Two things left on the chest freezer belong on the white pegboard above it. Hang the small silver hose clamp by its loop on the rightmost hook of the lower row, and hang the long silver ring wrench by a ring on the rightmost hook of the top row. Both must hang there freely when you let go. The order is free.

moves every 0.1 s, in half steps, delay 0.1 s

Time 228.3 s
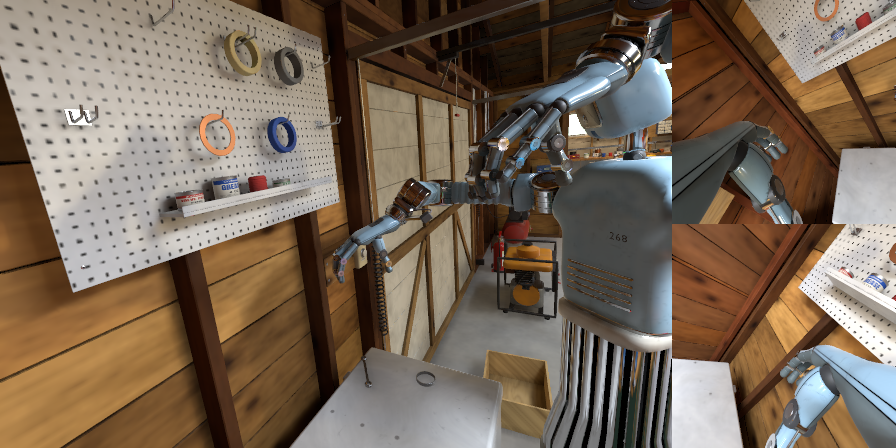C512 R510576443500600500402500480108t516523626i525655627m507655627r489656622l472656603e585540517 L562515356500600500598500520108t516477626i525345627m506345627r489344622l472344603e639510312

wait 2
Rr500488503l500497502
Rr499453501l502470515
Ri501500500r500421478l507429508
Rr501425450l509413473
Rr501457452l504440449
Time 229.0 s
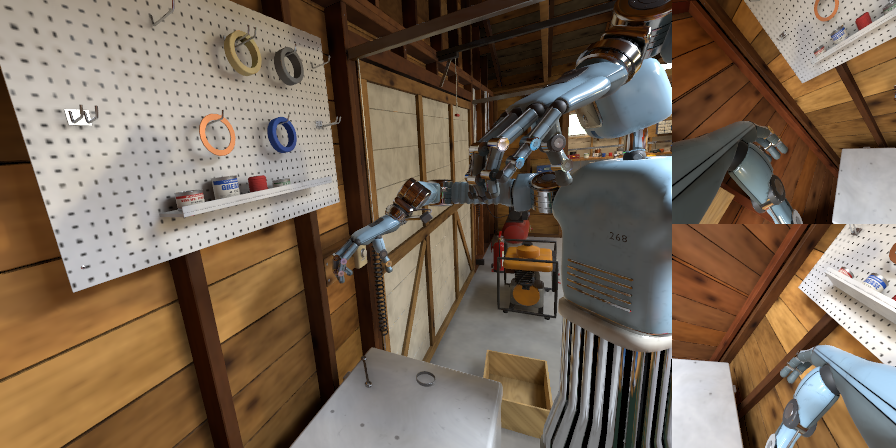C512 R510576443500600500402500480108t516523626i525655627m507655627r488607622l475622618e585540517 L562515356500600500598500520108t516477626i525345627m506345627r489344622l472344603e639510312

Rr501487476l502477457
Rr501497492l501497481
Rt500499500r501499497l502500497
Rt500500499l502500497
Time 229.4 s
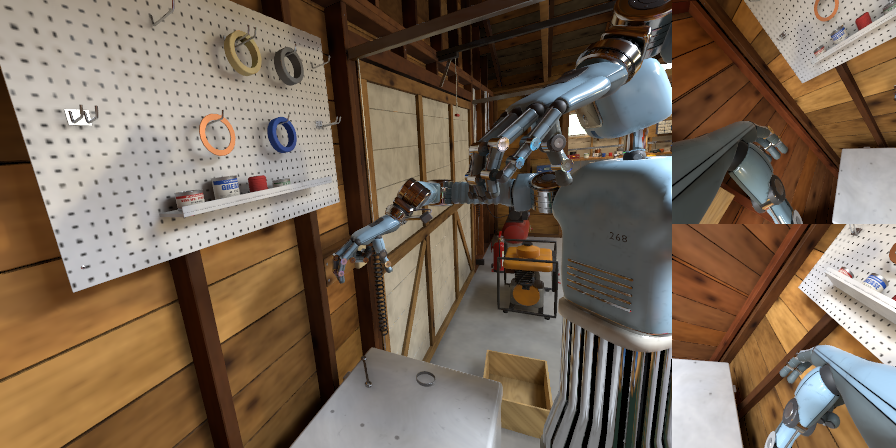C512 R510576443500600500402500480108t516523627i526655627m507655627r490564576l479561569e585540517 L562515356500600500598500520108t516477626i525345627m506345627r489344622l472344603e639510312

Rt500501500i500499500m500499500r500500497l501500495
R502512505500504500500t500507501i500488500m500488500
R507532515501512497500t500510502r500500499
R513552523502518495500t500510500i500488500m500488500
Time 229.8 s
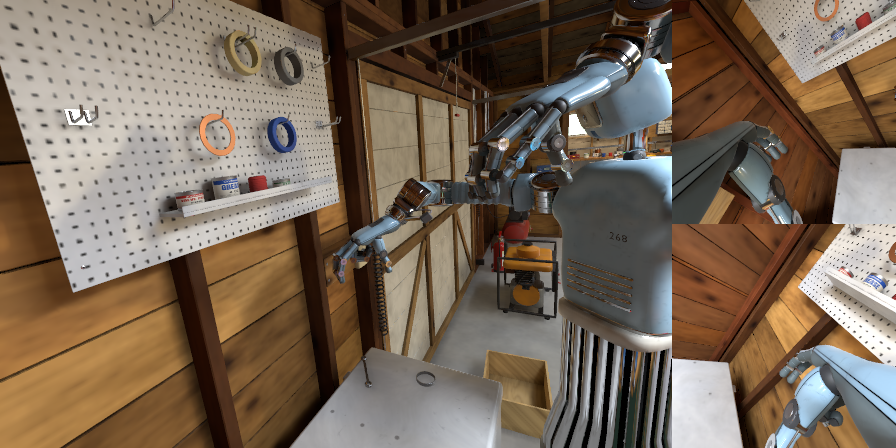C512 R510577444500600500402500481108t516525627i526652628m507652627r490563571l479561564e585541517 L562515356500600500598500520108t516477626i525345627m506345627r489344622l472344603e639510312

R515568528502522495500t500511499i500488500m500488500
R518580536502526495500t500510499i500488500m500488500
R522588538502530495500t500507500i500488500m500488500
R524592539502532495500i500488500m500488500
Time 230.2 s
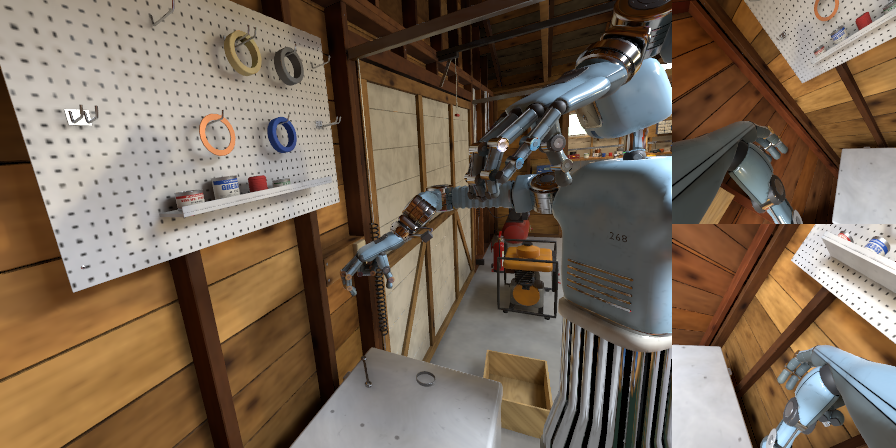C512 R513591450504600501400504498080t516538629i526634627m506635627r491563571l479561563e586546518 L562515356500600500598500520108t516477626i525345627m506345627r489344622l472344603e639510312

R524592539502532495500t500505499i500488500m500488500
R525590541504530494500t500508500i500488500m500488500
R526590543503530497500t500512500i500488500m500488500
R528590542503530497500t500512500i500495500m500495500
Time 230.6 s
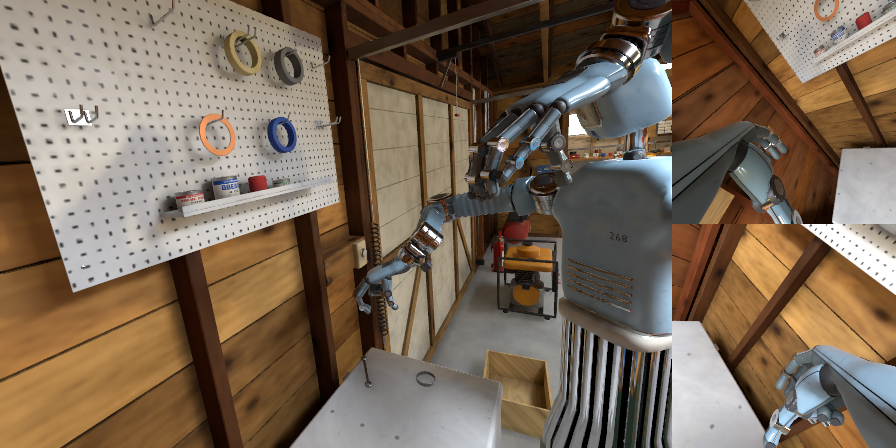C512 R519612459508600501403508522059t516544628i526620627m506620627r491563571l479561563e587556518 L562515356500600500598500520108t516477626i525345627m506345627r489344622l472344603e639510312

R530590541503530497500t500512499i500495500m500495500
R531590543502530499500t500512499
R532590542502530499500t500511499
R532588542502528499500t500504500i499495499m500495499r500500499l501500498
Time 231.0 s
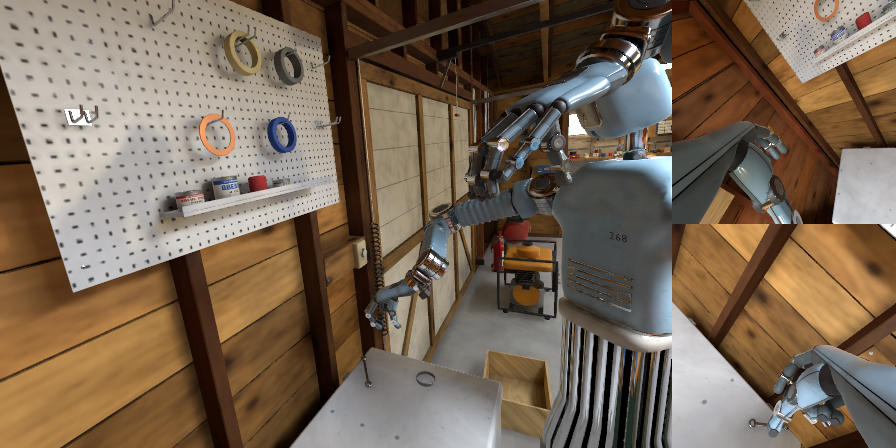C512 R525632469510599500411509544035t516560627i526612627m506612627r491563571l479561563e590566518 L562515356500600500598500520108t516477626i525345627m506345627r489344622l472344603e639510312

R534588542503528501500t500504499i500499500m500499500r500500501l501500500
R537586543503530501500t500506499i500496499m500496499r500500499l501500499
R537586543503528501500t501513498i499494499m500494499r500500496l501500496e509534485
R539586542503528503500t500501500i500502500m500502500r500500501l501500500e499520483
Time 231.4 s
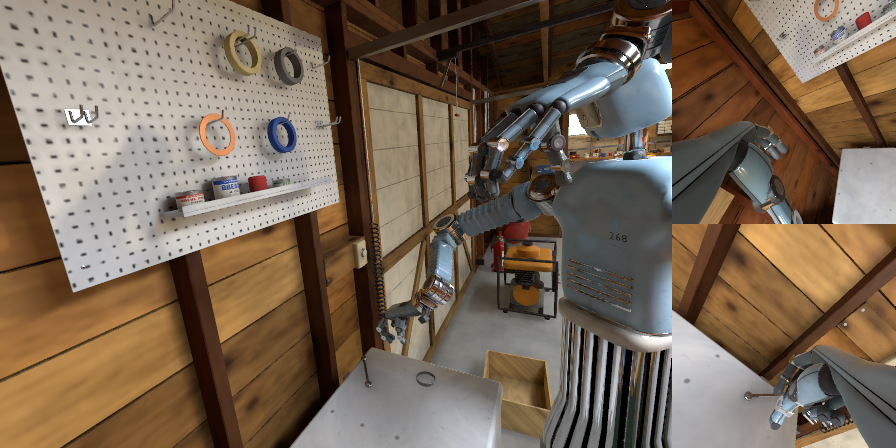C512 R533652478510599499423508563025t516567626i526609627m506609627r491563571l479560563e594577516 L562515356500600500598500520108t516477626i525345627m506345627r489344622l472344603e639510312

R539584542503528503500t500496500r500500502e498520481
R541584541502528504500e494518476
R543584542502528504500e492516473
R544580544502526505500t500498499e498524472
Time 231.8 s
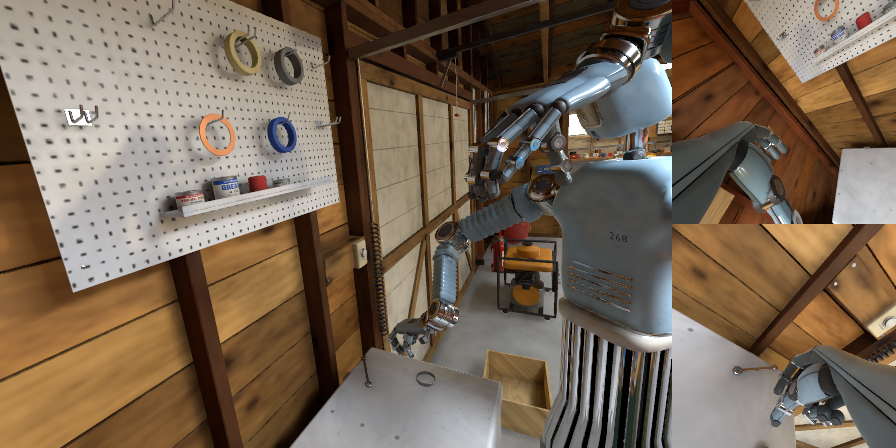C512 R542671487507600499439506579025t516569628i525610627m506611627r491563572l480560563e593581511 L562515356500600500598500520108t516477626i525345627m506345627r489344622l472344603e639510312

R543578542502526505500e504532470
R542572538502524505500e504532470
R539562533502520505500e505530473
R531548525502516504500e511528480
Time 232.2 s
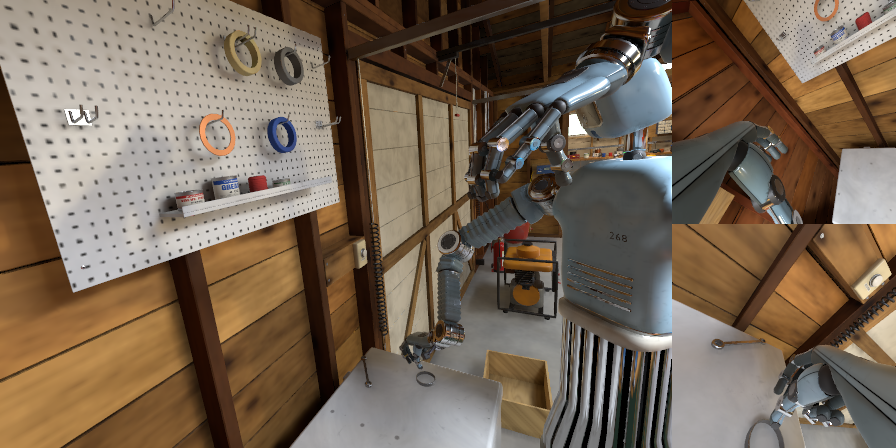C512 R551689497503600499455502589027t516567627i526610627m506611627r491563572l480560563e593588505 L562515356500600500598500520108t516477626i525345627m506345627r489344622l472344603e639510312

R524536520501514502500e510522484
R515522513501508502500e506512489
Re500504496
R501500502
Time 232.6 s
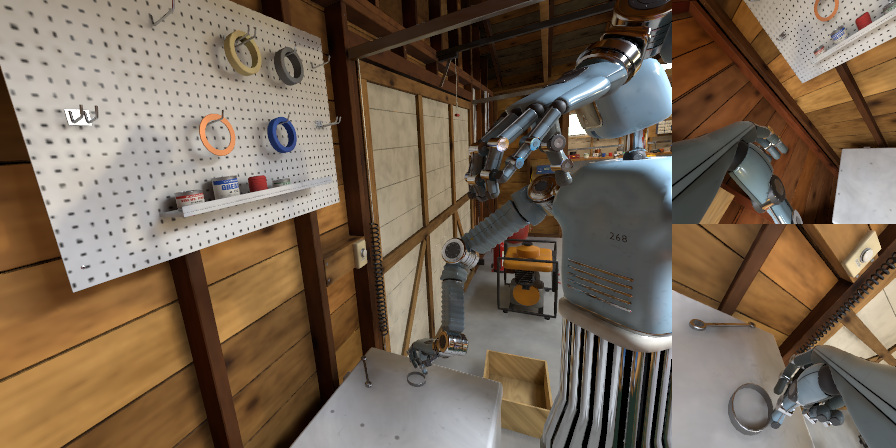C512 R556698501500600500464500593027t516567627i526610627m506611627r491563572l480560563e595592501 L562515356500600500598500520108t516477626i525345627m506345627r489344622l472344603e639510312

R500498500500500500500
hold
R490500502500498500500
R472500506500494500500
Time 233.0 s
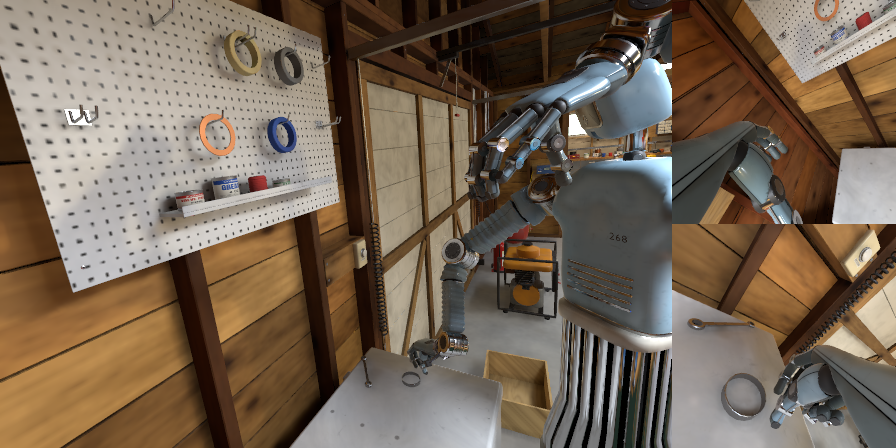C512 R556698502500600500464500593027t516567627i526610627m506611627r491563572l480560563e595592501 L562515356500600500598500520108t516477626i525345627m506345627r489344622l472344603e639510312

R458500508500488500500
R450498510500484500500
R451498509500486500500
R458500510500488500500e487490486
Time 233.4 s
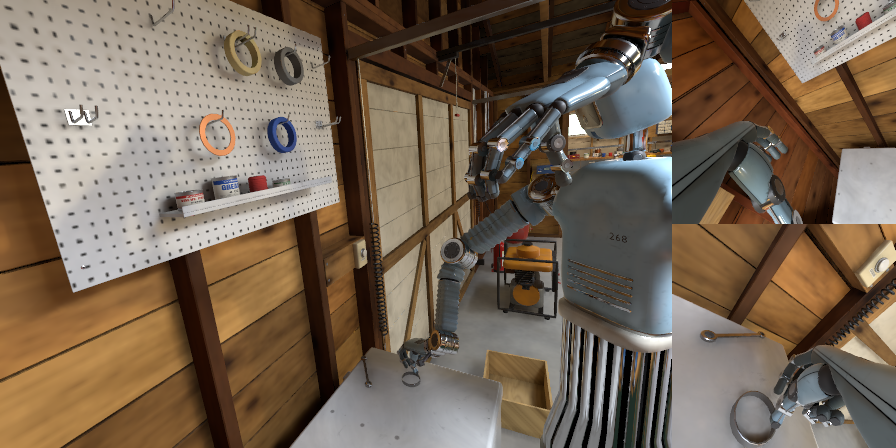C512 R546698504500600500456500590027t516567627i526610627m506611627r491563572l480560563e594592500 L562515356500600500598500520108t516477626i525345627m506345627r489344622l472344603e639510312

R472500506498490501500e485488487
R487498501
R498498501501500502500
hold
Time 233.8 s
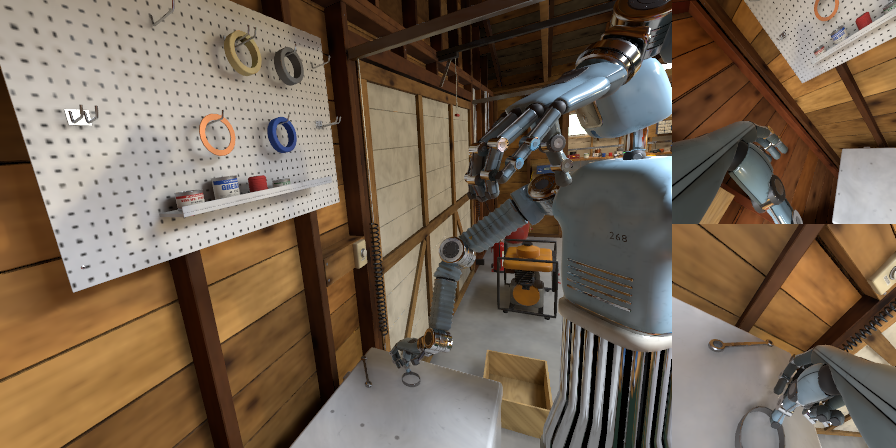C512 R541698505500600500451501587027t516567627i526610627m506611627r491563572l480560563e592590498 L562515356500600500598500520108t516477626i525345627m506345627r489344622l472344603e639510312

hold
R500502500
R500506500
R500510500
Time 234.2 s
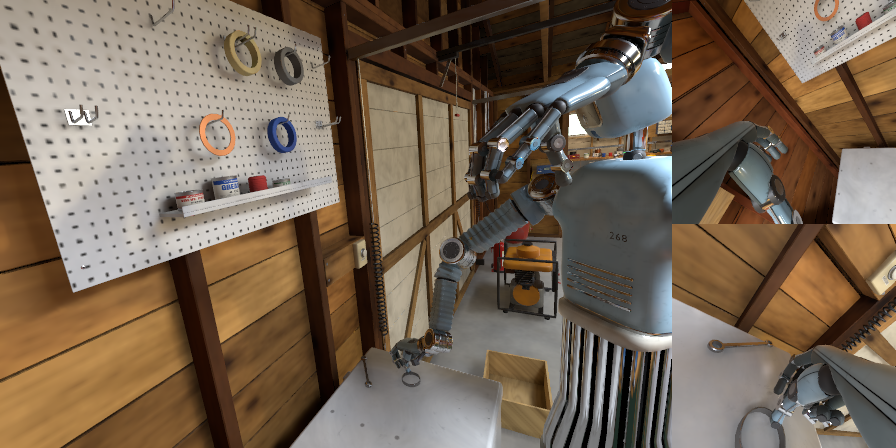C512 R541698505500600500451500587027t516567627i526610627m506611627r491563572l480560563e592590497 L562515356500600500598500520108t516477626i525345627m506345627r489344622l472344603e639510312

R498510501
R500510500
R501510502
R501510502
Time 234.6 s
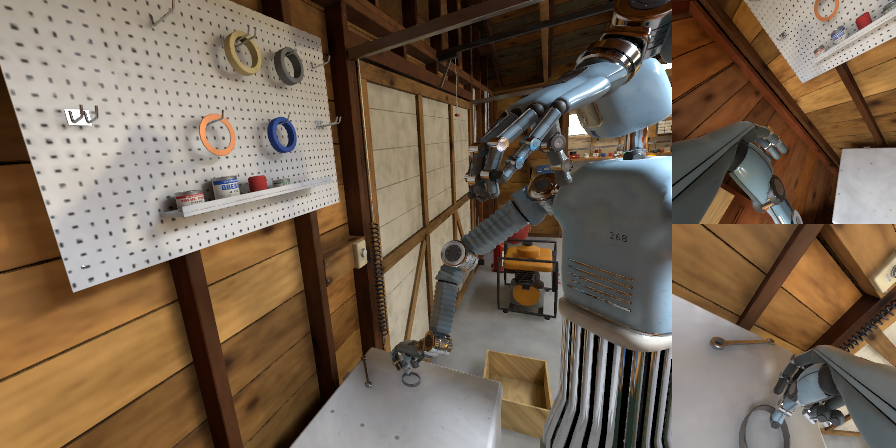C512 R541701505500600500451500587027t516567627i526610627m506611627r491563572l480560563e592592496 L562515356500600500598500520108t516477626i525345627m506345627r489344622l472344603e639510312

R500510500
R500510500
R500510500
R500510500
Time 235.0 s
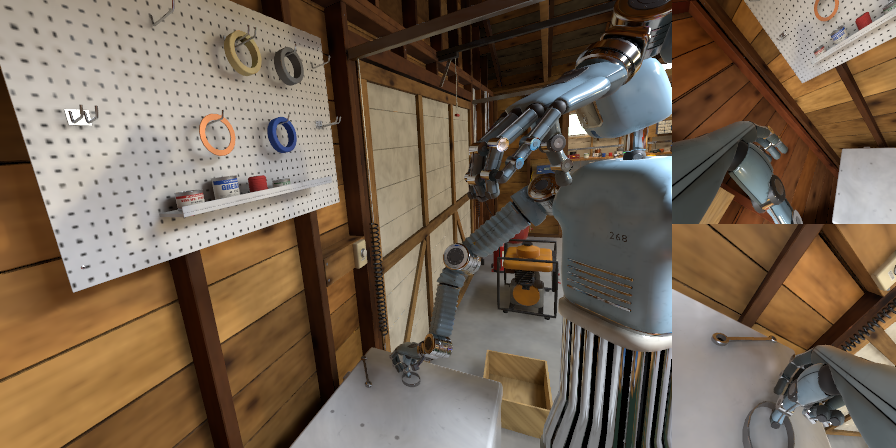C512 R541703505500600500451500587027t516567627i526610627m506611627r491563572l480560563e594594494 L562515356500600500598500520108t516477626i525345627m506345627r489344622l472344603e639510312

R502510499
R502510499
R502512499
R502498499
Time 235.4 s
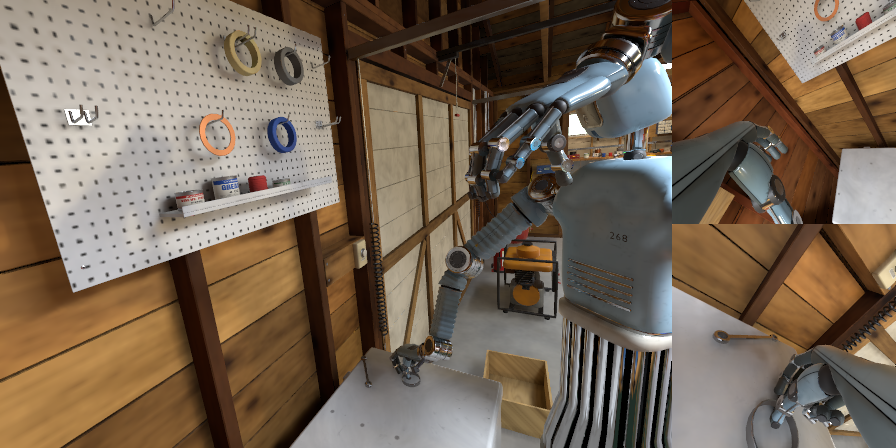C512 R540704505499600500451499587027t516567627i525610626m506611627r491563572l480560563e595596491 L562515356500600500598500520108t516477626i525345627m506345627r489344622l472344603e639510312

Ri500502502
hold
hold
hold
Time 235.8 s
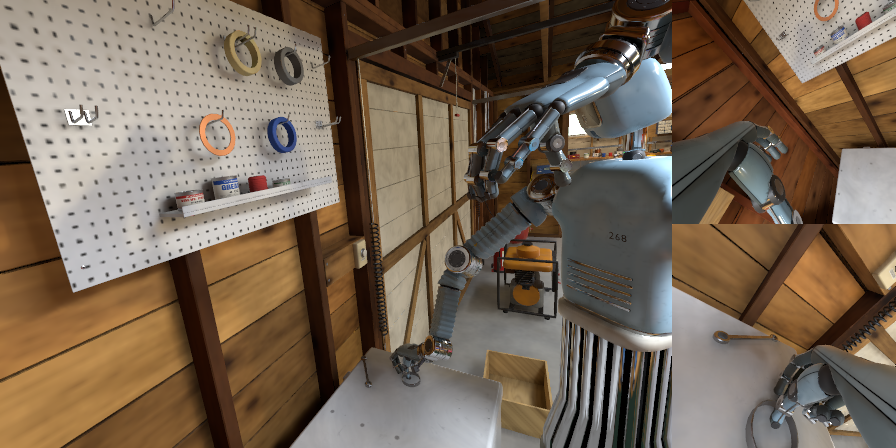C512 R541704505500600500451500587027t516567627i525611627m506611627r491563572l480560563e594596492 L562515356500600500598500520108t516477626i525345627m506345627r489344622l472344603e639510312

hold
Rt500504502i500495500m500495501
Rt500506500
Rt500506499i500495500
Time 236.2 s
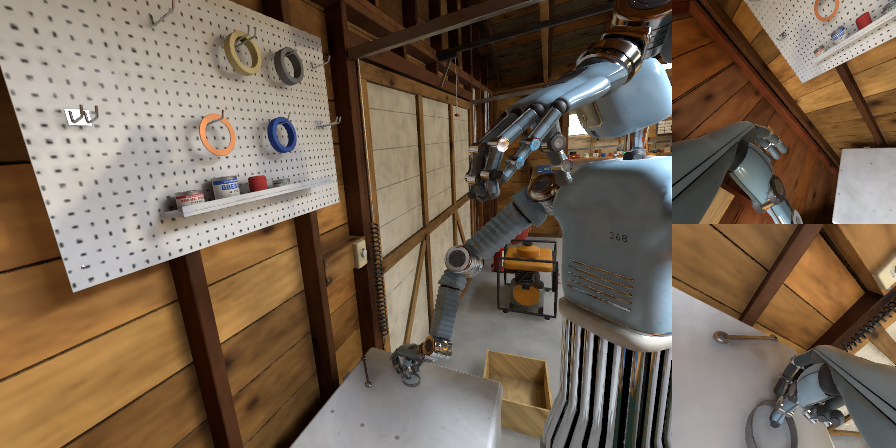C512 R541704505500600500451500587022t516570628i526609628m506609627r491563572l480560563e594596492 L562515356500600500598500520108t516477626i525345627m506345627r489344622l472344603e639510312

Ri500495500m500495500
Ri500495500m500495500
Ri500495500m500495500
Ri500495500m500495500
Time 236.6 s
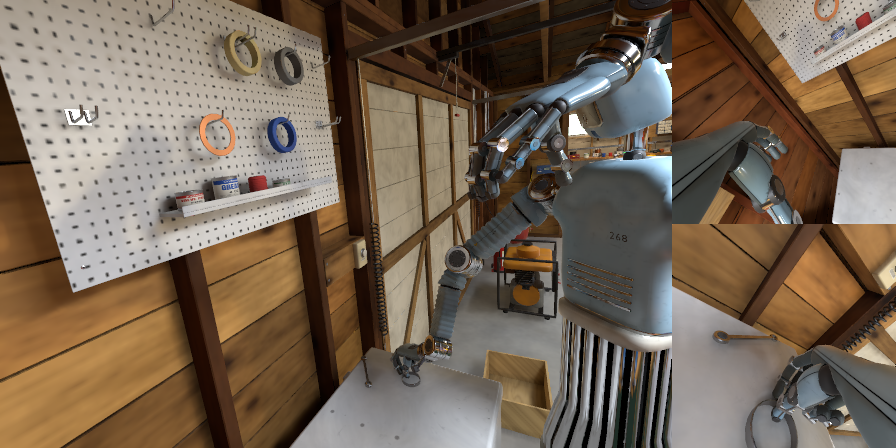C512 R541704505500600500451500587011t517576627i526603628m506602628r491563572l480560563e594596492 L562515356500600500598500520108t516477626i525345627m506345627r489344622l472344603e639510312

Rt500505500i500495500m500495500
Ri500495500m500495500
Rt500504500i500495500m500495500
Rt500499500i500495500
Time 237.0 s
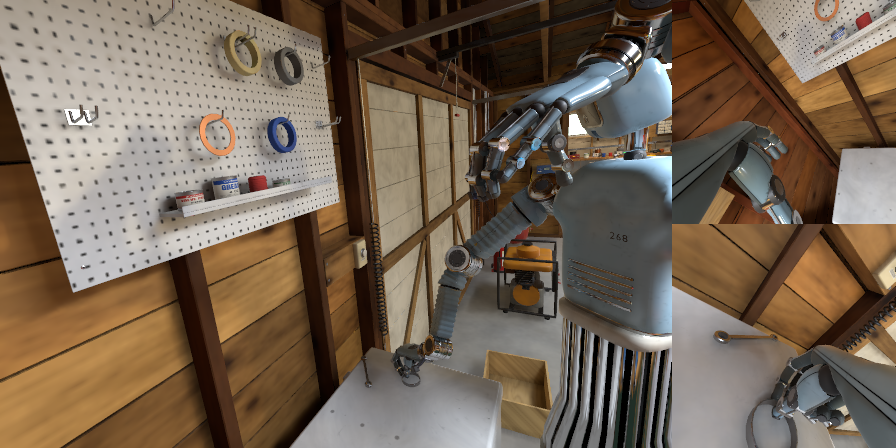C512 R541704505500600500451500587002t516579627i526597628m506596628r491563572l480560563e594595492 L562515356500600500598500520108t516477626i525345627m506345627r489344622l472344603e639510312

Rt500502499i500500499m500500499
Rt500507498i499499499m500499499r500500498l500500498
Rt501511496i499497499m500497498r500499496l501500496
R500500500i499496499m500496498
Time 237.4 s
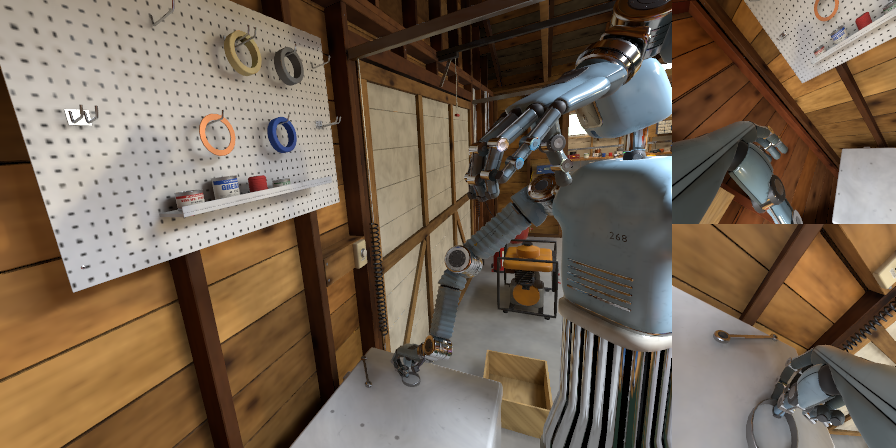C512 R541704505500600500451500587000t516581626i525596627m506595627r491563571l479560562e594596492 L562515356500600500598500520108t516477626i525345627m506345627r489344622l472344603e639510312

Rt501506498r500500496l501500496
Rr499500496l501500497
Rr499500496l501500497
Rm500497499r499500496l501500497
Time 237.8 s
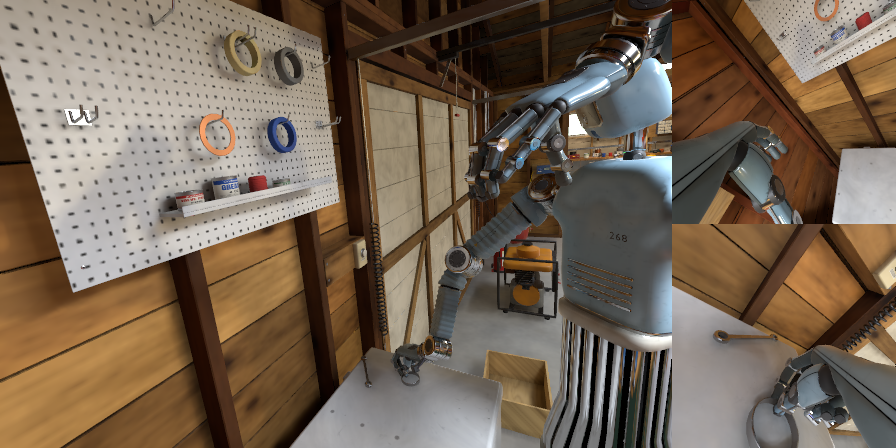C512 R541704505500600500451500587000t516582626i526596627m507595626r491562565l480561557e594596492 L562515356500600500598500520108t516477626i525345627m506345627r489344622l472344603e639510312

R499492498r500500496l500500497
R494470496497504503500
R486446498496508506500r500501497l500500497
R480426496495510509500t501507498m499496499l500501497
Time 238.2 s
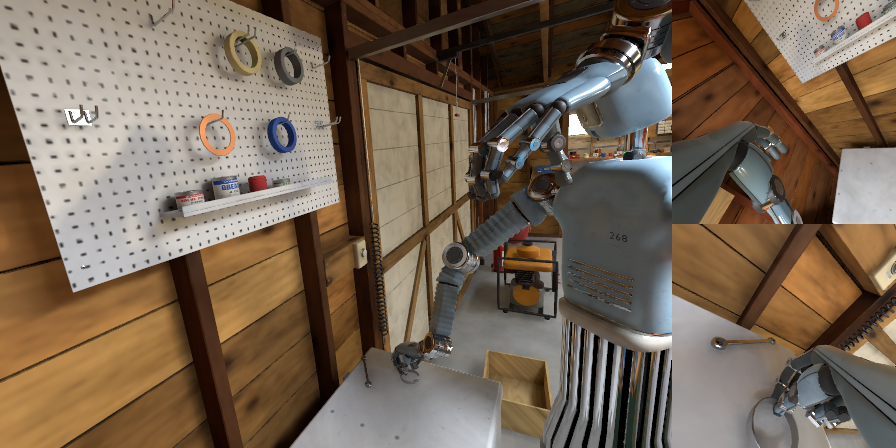C512 R540700504498600499453500588000t516582626i526596627m507595627r491562561l479561554e593593494 L562515356500600500598500520108t516477626i525345627m506345627r489344622l472344603e639510312

R480412494494512511500t501508497i499495498r499501498
R480400494492512512500t501509496i499494498m499495498r499502498l500501498
R480394494492512512500
R481392493493512514500
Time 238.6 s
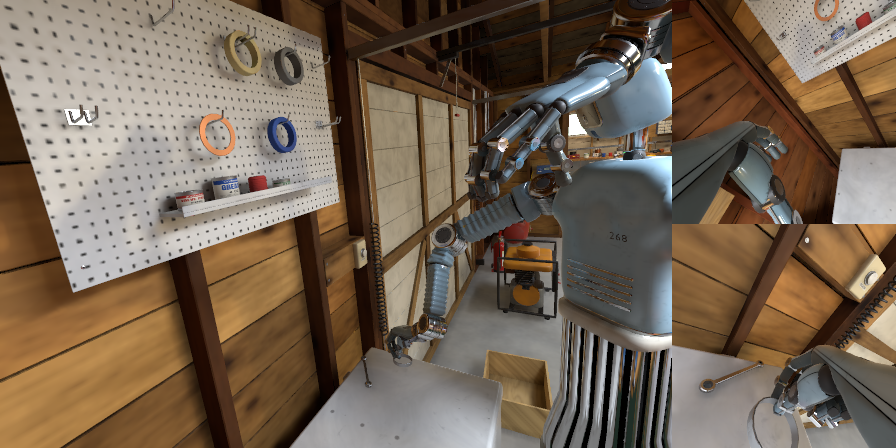C512 R535680503489599495461500592000t516582625i526595627m506595627r490563559l478562551e588580504 L562515356500600500598500520108t516477626i525345627m506345627r489344622l472344603e639510312

R484392494493512514500t501508497r500502499
R486392493491512515500
R488392492491512515500
R489392494491512515500
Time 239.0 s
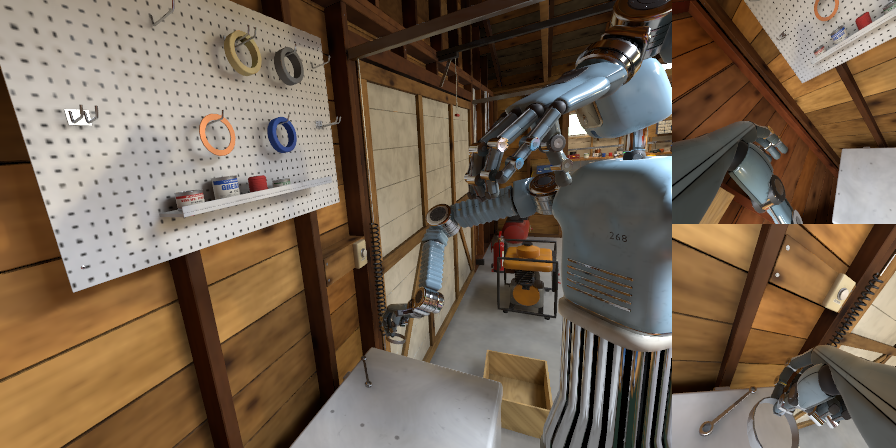C512 R531656501477597490469502595000t516582625i526595627m506594626r490565557l478562551e586565513 L562515356500600500598500520108t516477626i525345627m506345627r489344622l472344603e639510312

R489392494492510517500
R489392494494510516500
R491392495494512516500
R494392496492512517500
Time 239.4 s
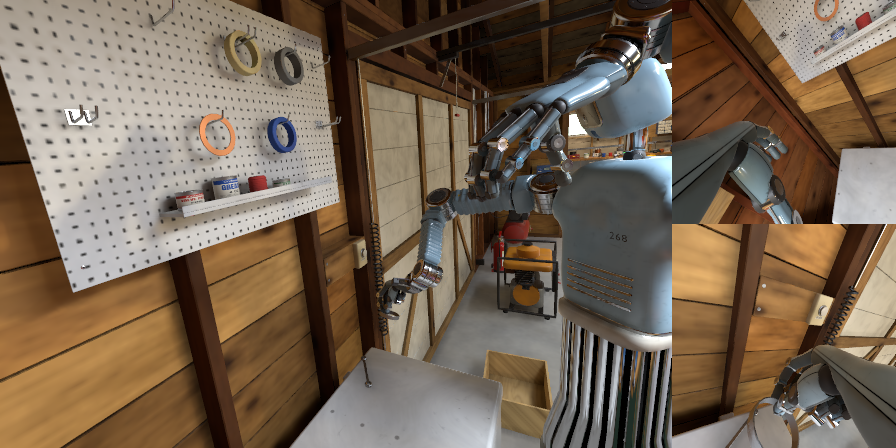C512 R528632500464593488476504597000t516582625i526595627m506594626r490565557l478562551e588552520 L562515356500600500598500520108t516477626i525345627m506345627r489344622l472344603e639510312

R494392496492510517500
R494392496493510519500
R497392497493510519500
R497392497493510519500
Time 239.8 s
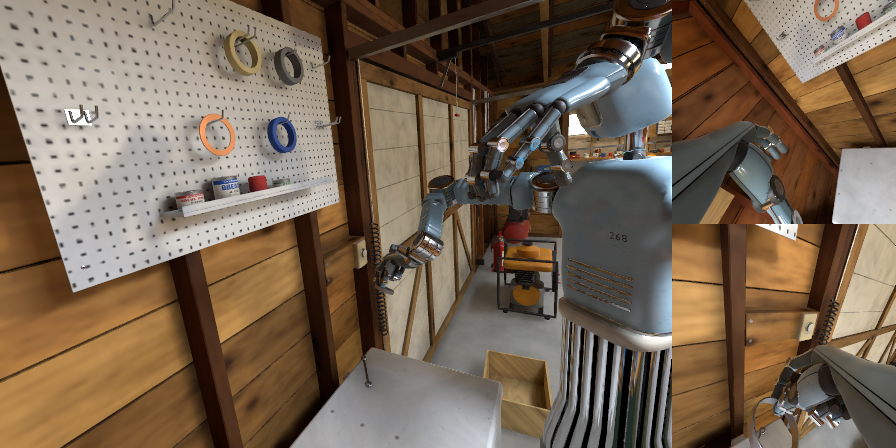C512 R526608499451586486483507598000t516582625i526595627m506594626r490565557l478562551e591541524 L562515356500600500598500520108t516477626i525345627m506345627r489344622l472344603e639510312

R497392499493510519500
R498392501493510519500
R499394503495510518500
R499394503496510520500
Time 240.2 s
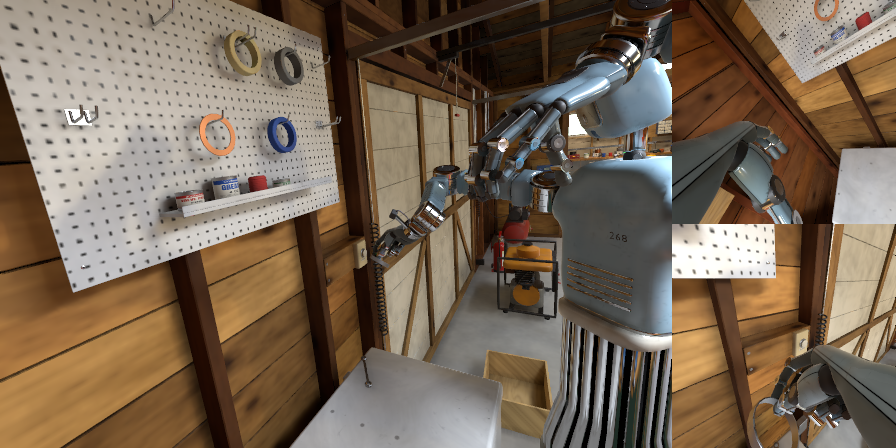C512 R525583499438577485490511599000t516582625i526595627m506594626r490565557l478562551e595531527 L562515356500600500598500520108t516477626i525345627m506345627r489344622l472344603e639510312

R499394503494510520500e515460504
R501394506494510520500e516458502
R501396508496510520500
R502396510496512520500
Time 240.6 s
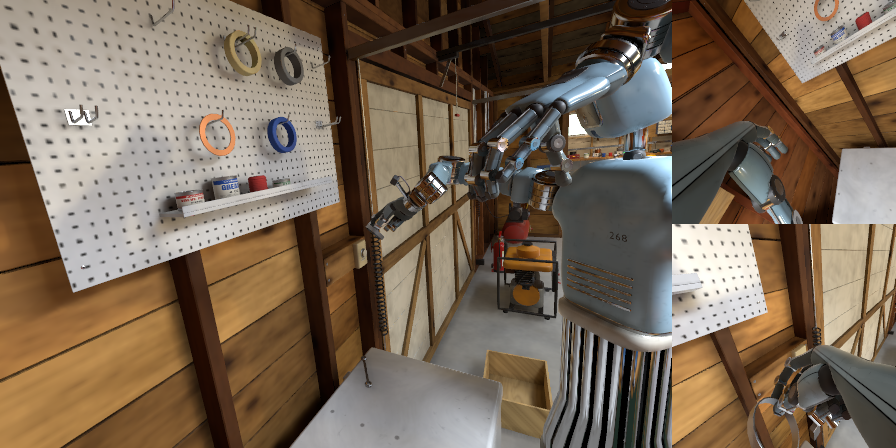C512 R525559500426566487496514599000t516582625i526595627m506594626r490565557l478562551e599523528 L562515356500600500598500520108t516477626i525345627m506345627r489344622l472344603e639510312

R501396513497512521500
R501396517497512521500
R503396521498512521500e514466496
R503398521501512522500e516454493
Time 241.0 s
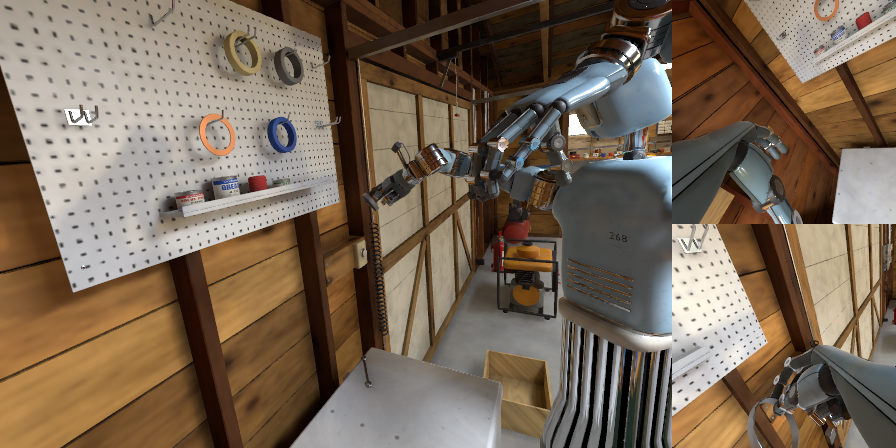C512 R524535503416554493502517599000t516582625i526595627m506594626r490565557l478562551e601517528 L562515356500600500598500520108t516477626i525345627m506345627r489344622l472344603e639510312

R503400525501514522500e517450490
R502400530501516522500e518450487
R502400534503518521500e518452485
R503402536507520521500e514456483
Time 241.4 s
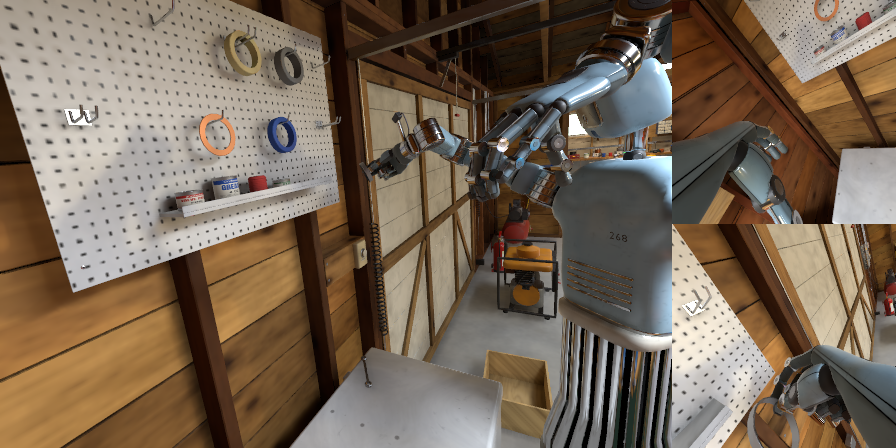C512 R525512510408540503511517598000t516582625i526595627m506594626r490565557l478562551e605506526 L562515356500600500598500520108t516477626i525345627m506345627r489344622l472344603e639510312

R501406541509522520500e511460482
R498410549509522520500e505468482
R496414554511524519500e504470480
R491422559515524518500e504466474
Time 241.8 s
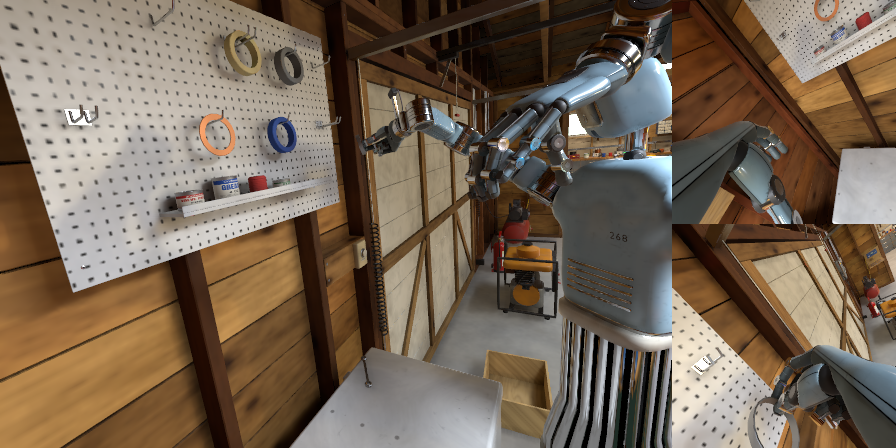C512 R524491521406526521525514596000t516582625i526595627m506594626r490565557l478562551e608497522 L562515356500600500598500520108t516477626i525345627m506345627r489344622l472344603e639510312

R488428560516524517500e502466471
R488438556514522516500e495474474
R489450549512520512500e487486477
R491464537510516508500
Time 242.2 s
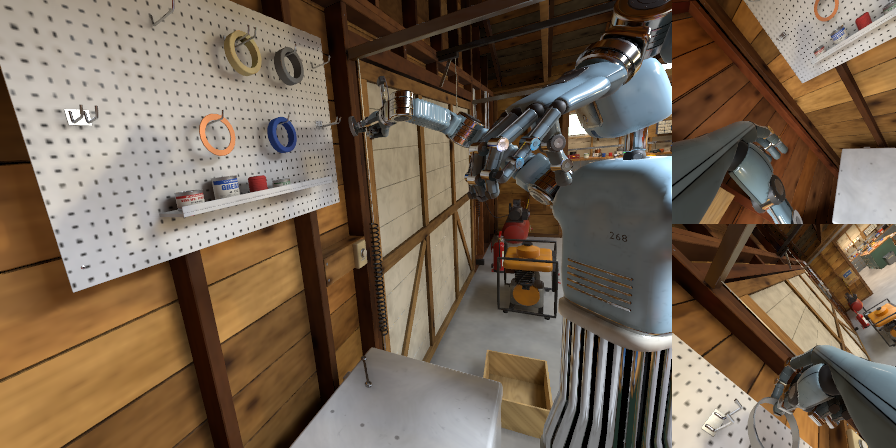C512 R522475535409512539540508591000t516582625i526595627m506594626r490565557l478562551e608490517 L562515356500600500598500520108t516477626i525345627m506345627r489344622l472344603e639510312

R492476526508510507500
R494490511
R499498503
hold
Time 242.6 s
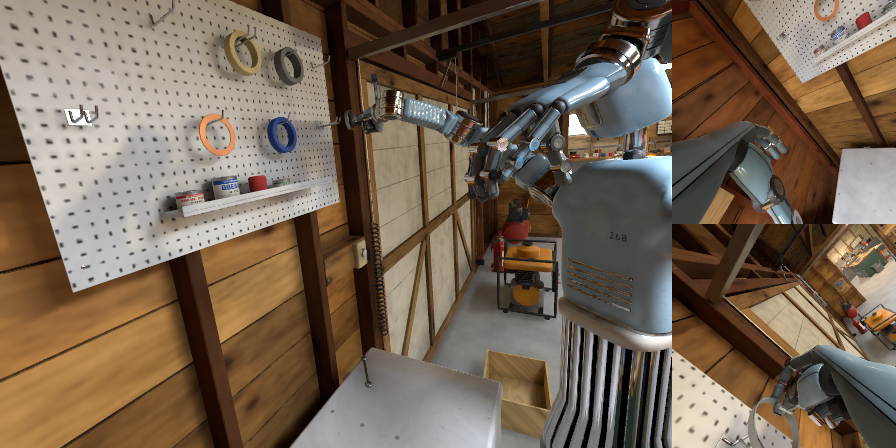C512 R521470540411507545546505589000t516582625i526595627m506594626r490565557l478562551e606490514 L562515356500600500598500520108t516477626i525345627m506345627r489344622l472344603e639510312

hold
R493502503
R483504510
R475506513500498500500
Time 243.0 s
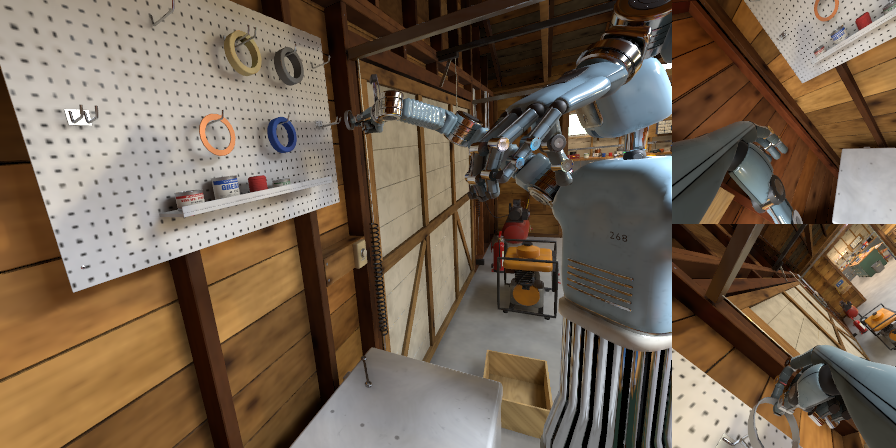C512 R520470541411507545546505589000t516582625i526595627m506594626r490565557l478562551e605490514 L562515356500600500598500520108t516477626i525345627m506345627r489344622l472344603e639510312

R474504516t501507498m500496499
R473502517t501505498i498496499m500497499
R471502518t501506498m500496499
R470506520t501507497i498495498
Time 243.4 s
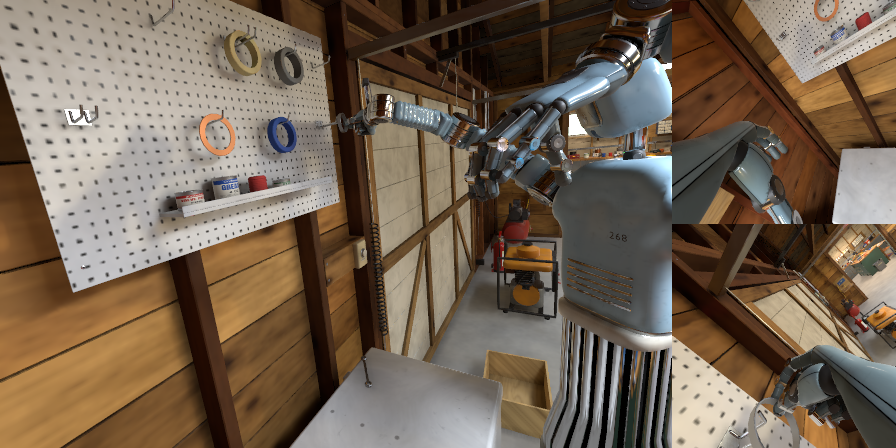C512 R513471544411507545545505589000t516582625i525595627m506595627r490565557l478562551e602491511 L562515356500600500598500520108t516477626i525345627m506345627r489344622l472344603e639510312

R472508520t501508497i499494498m500495498
R475514518t501509497
R478518514
R483518512t501506498i499496499m500497499
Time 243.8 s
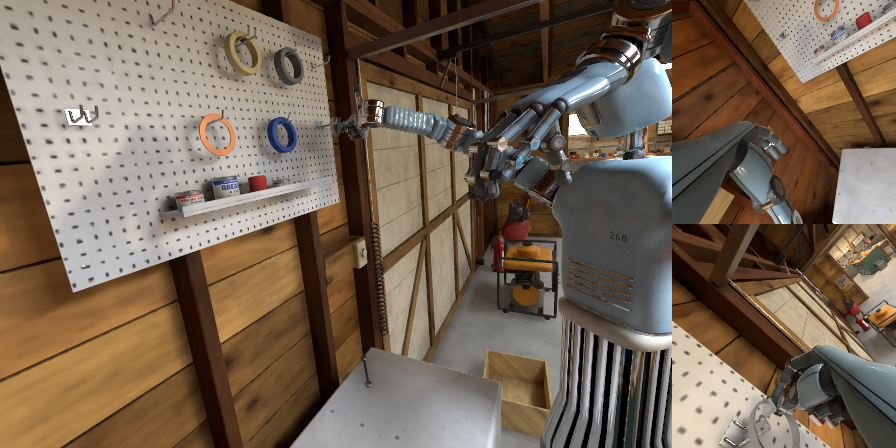C512 R507474549411507545545505589000t516582626i525595627m507594627r490565557l478562551e598493509 L562515356500600500598500520108t516477626i525345627m506345627r489344622l472344603e639510312

R488516508
R494512505
R495510504
hold
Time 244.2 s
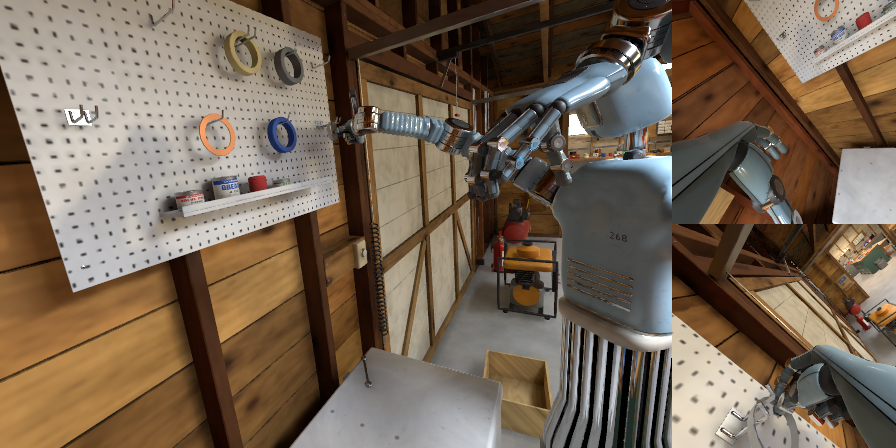C512 R504477550411507545545505589000t516582626i526595627m507594627r490565557l478562551e596495508 L562515356500600500598500520108t516477626i525345627m506345627r489344622l472344603e639510312

Rt501507497i499495498
R500502504t501508497i498494498m499496499
Rt501509496m499496498
Rt501507498i499495499m500497499
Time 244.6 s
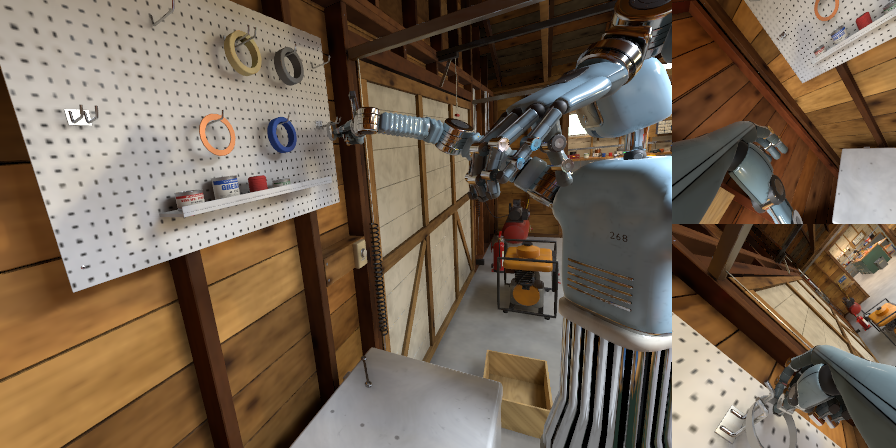C512 R504478550411507545545505589000t517581626i525595627m506593627r490565557l478562551e595495508 L562515356500600500598500520108t516477626i525345627m506345627r489344622l472344603e639510312

R503502503t500502499i500498499m500499499
Rt500499500i501501500m501502500
R503500501t500498500i500503500m500504500
R505500498t500495499i500505500m500506500
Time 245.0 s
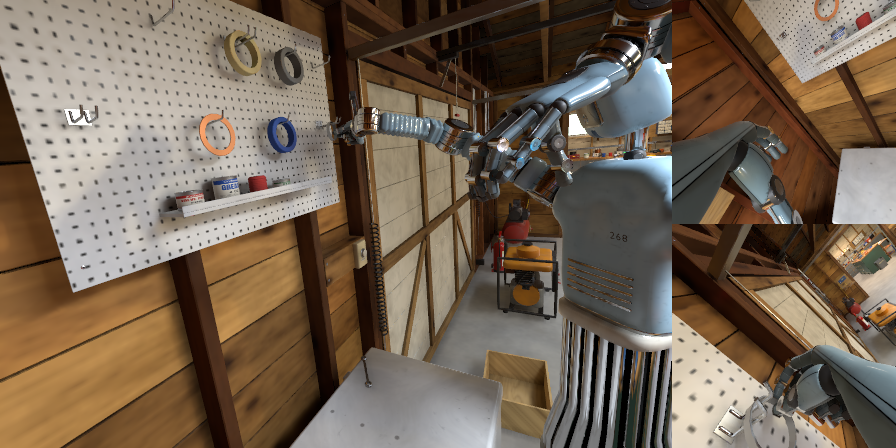C512 R504478550411507545545505589000t517580626i526596627m507594626r490565557l478562551e596495508 L562515356500600500598500520108t516477626i525345627m506345627r489344622l472344603e639510312

R515500493t500489503i500517500m500518501r500498506l501499505
R527500486500498500500t500470501i501527500m500523502r500499505l501499504
R542500472499496498500t500476501i500524500m500523501r500499509l501499508
R553502463498494496500t500485499m500515500l501500504
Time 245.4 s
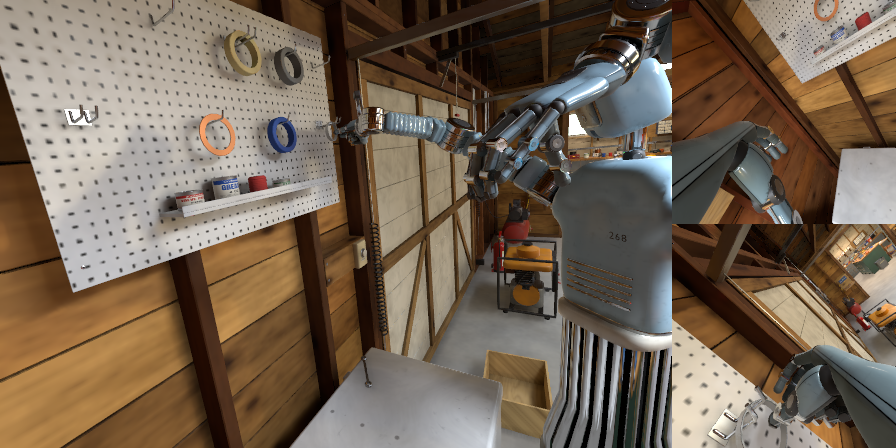C512 R508478548410507544544505590039t517561629i526618628m507615628r491564562l478561555e598494511 L561515356500600500598500520108t516477626i525345627m506345627r489344622l472344603e639510312

R551510457498484490500t499493500m500508499r500501505l501500502
R546520455497474484500t500500499r500500503l501500502
R541530455497470479500r500500503l501500502
R537538455497470479500l501500502
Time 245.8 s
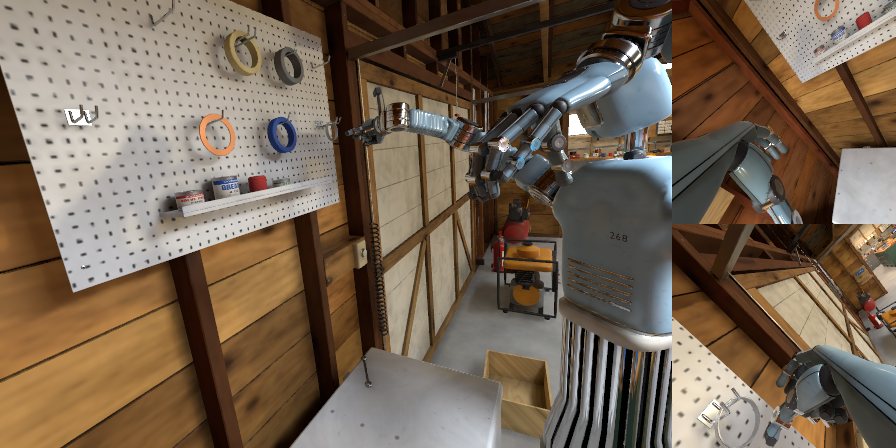C512 R519482537406516530531503595060t516550628i526626627m507626627r491564568l479561559e609494521 L562515356500600500598500520108t516477626i525345627m506345627r489344622l472344603e639510312

R534550454496470477500r500500502l501500502
R532560450497470475500r500500502l501500502
R524574452499472474500l501500502
R516588458501476473500
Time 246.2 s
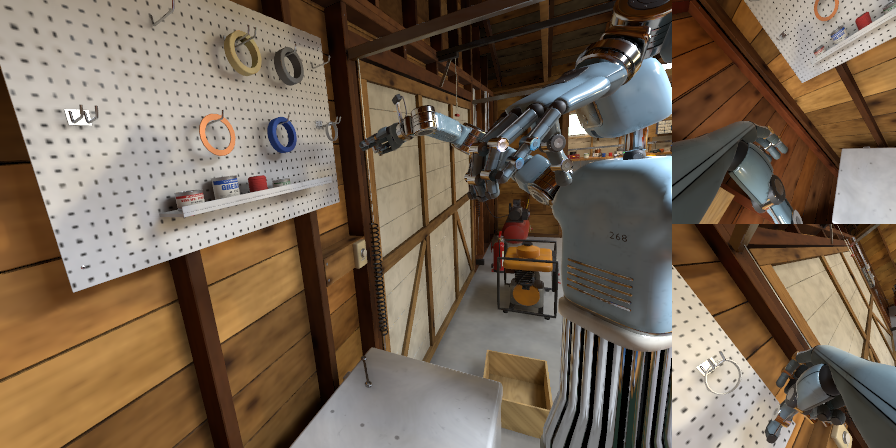C512 R526495526406532509510501600058t516552628i526626627m507626627r491564571l479560562e618499530 L562515356500600500598500520108t516477626i525345627m506345627r489344622l472344603e639510312

R508596464503478472500e514516516
R502598466503480472500
R504598470504482474500
R503602472504484474500
